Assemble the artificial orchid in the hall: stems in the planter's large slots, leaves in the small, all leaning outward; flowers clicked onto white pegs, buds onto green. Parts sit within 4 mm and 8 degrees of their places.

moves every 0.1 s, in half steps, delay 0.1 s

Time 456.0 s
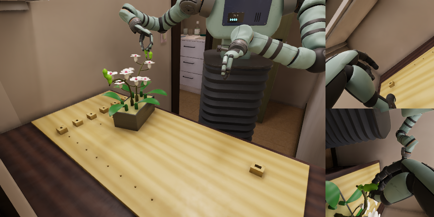C530 R479544478493586449597493475007t513529604i520552605m505545605e500524559 L553554400473588460539548579039t513496596i513425597m505464562e645547418

R505500496
R505500496
R501502498
R500504500
hold
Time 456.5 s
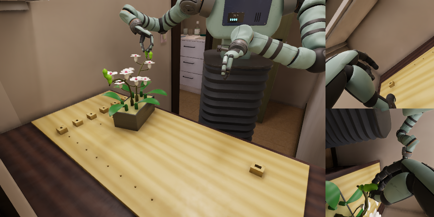C530 R480545477493586449597493475007t513529604i520552605m505545605e500525559 L553554400473588460539548579039t513496596i513425597m505464562e645547418

hold
hold
R502502501496500499500t502510497i498492497m500498499
R503506503494500500500t503516495i498490497m500495498
R504512505494500500500
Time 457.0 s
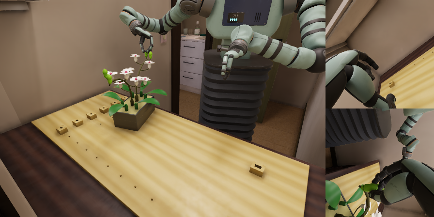C530 R479546477493585447597492475006t513529604i520552605m505545605e501526559 L553554400473588460539548579039t513496596i513425597m505464562e645547418

R504516507t503517494i498489496
R502516506t504518493i498487495m499495498
R501514502t504520492i498485494m499494497
Rt504521491
Rt505521491i497485494
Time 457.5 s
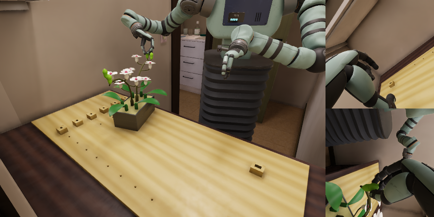C530 R480548479494583445597491475004t512531604i521552605m505542604e504528559 L554554400473588460539548579039t513496596i513425597m505464562e645547418

R497496490m500497499
R496486487
R497488488
Ri497483493m500498499
hold
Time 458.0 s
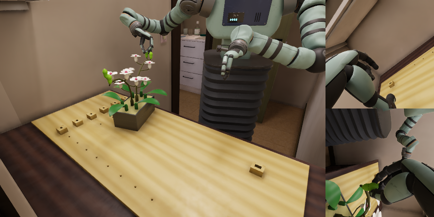C530 R479547477494584446597491476002t512532604i520553605m505540603e502527559 L553554400473588460539548579039t513496596i513425597m505464562e645547418

Rt505519492m500495496
Rt504514494i498487495m500496497
Rt501505499i499496499m500499500
R499498498t499500500i499501500m499501500
Rt499499500i499502500m499502500
Rt499499499i500502500m500503500
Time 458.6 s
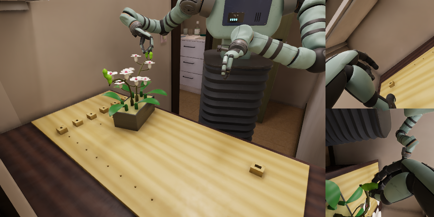C530 R479547477494584446597491475004t513530604i521553605m505540603e502527559 L553554400473588460539548579039t513496596i513425597m505464562e645547418

Rt500498500i500502500m500504501
Rt500494500i500505500m500508501
Rt500489500i500511499m500514501
Rt501489501i499509500m500521502
Ri499504500m500516502
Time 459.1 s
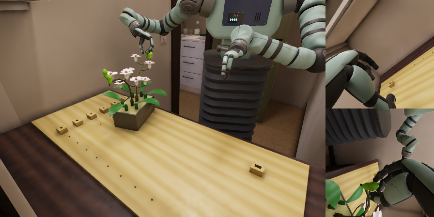C530 R479547477494584446597491475017t512525604i521560605m505548603e502528558 L553554400473588460539548579039t513496596i513425597m505464562e645547418

Ri499499500m500507501
Rt500499500i500497500
R502494499
R501480502
R499466502501502498500i500499500
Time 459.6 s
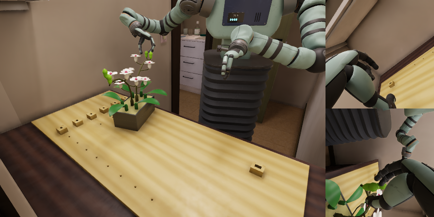C530 R479547477494584446597491475033t513517605i520563605m505562605e502527559 L553554400473588460539548579039t513496596i513425597m505464562e645547418

R492464500503510495500
R482470497504522493500
R472480496504530491500
R462490496505534490500e494504495
R458496498507534488500
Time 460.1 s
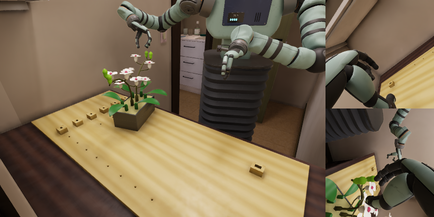C530 R475539477491586449591487461032t513517605i520562605m505562605e499522560 L553554400473588460539548579039t513496596i513425597m505464562e645547418

R456498500504534486500
R456500504504536486500e498506494
R456502506506536484500e499520488
R457504510506534484500e497516488
R456506513505532482500e494504493
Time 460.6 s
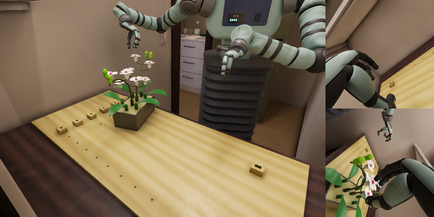C530 R462540478488590458571479433032t513517605i520562605m505562605e498525558 L553554400473588460539548579039t513496596i513425597m505464562e645547418

R454504513505532482500
R454502513505532482500
R456500515505528480500e488496493
R460500514505526480500e486504487
R468498511506520484500e487502489
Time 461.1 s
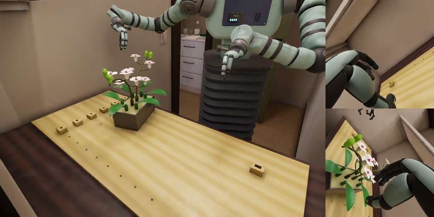C530 R449542482494594465544471415032t513517605i520562605m505562605e496524556 L553554400473588460539548579039t513496596i513425597m505464562e645547418

R474496510504516486500
R483496505504512491500
R490496503503506495500
R496496501
R500496500500502500500
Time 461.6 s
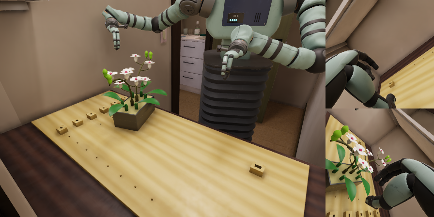C530 R442542484501595469528470409032t513517605i520562605m505562605e492523555 L553554400473588460539548579039t513496596i513425597m505464562e645547418

hold
hold
hold
hold
hold
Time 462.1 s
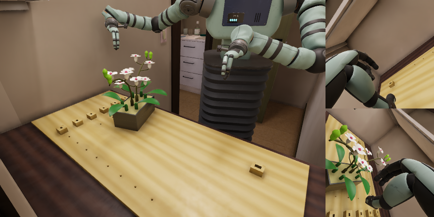C530 R442542484501595469527470409032t513517605i520562605m505562605e492523555 L553554400473588460539548579039t513496596i513425597m505464562e645547418

hold
hold
hold
hold
hold
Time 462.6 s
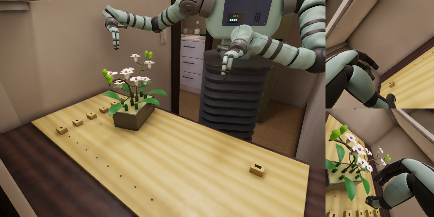C530 R442542484501595469528470409032t513517605i520562605m505562605e492523555 L553554400473588460539548579039t513496596i513425597m505464562e645547418

done
